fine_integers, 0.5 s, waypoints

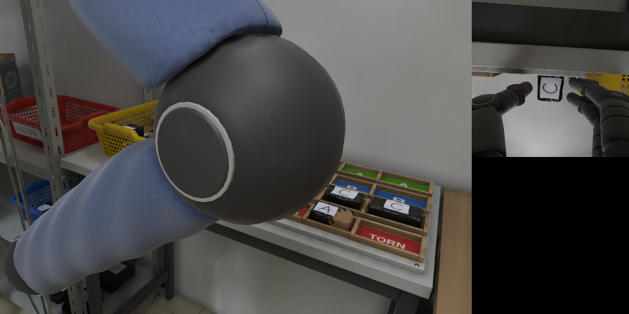R 420 -282 37, 99 12 -2, -12 99 0, 61, tips 0 -42 177, 15 41 178, -15 41 178. Base. Camera -123 -772 398, 76 52 -39, 59 -81 5
42019,-28230,3691,-903,15930,959,6073,0,-4250,17674,1517,4076,17829,-1517,4071,17830,0,0,0

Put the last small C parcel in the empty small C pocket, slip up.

42093,-28191,3651,-941,15833,919,3510,0,-3122,17684,1517,2935,17835,-1517,2879,17836,-3,-2,-3
